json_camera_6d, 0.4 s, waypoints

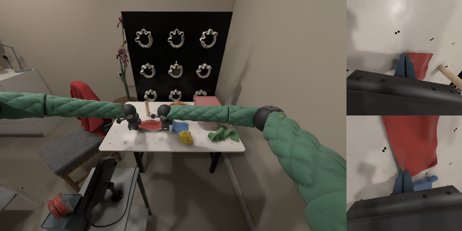R -50 93 904, 0 55 83, 0 -83 55, 2. L -260 92 903, 0 55 83, 0 -83 55, 2. Base. Head 2 36. Camera 638, 0 -80 -60
{"right": {"position": [-0.050, 0.093, 0.904], "rotation": [-1.000, -0.002, 0.001, 0.003, -0.835, 0.551], "gripper": 0.002}, "left": {"position": [-0.260, 0.092, 0.903], "rotation": [-1.000, 0.002, 0.004, 0.001, -0.834, 0.551], "gripper": 0.002}, "base": [0.000, 0.000, 0.000], "head": [0.035, 0.630]}

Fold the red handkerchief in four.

{"right": {"position": [-0.050, 0.118, 0.870], "rotation": [-1.000, -0.002, 0.001, 0.002, -0.835, 0.551], "gripper": 0.016}, "left": {"position": [-0.260, 0.116, 0.868], "rotation": [-1.000, -0.004, -0.001, 0.003, -0.836, 0.549], "gripper": 0.016}, "base": [0.000, 0.000, 0.000], "head": [0.034, 0.628]}
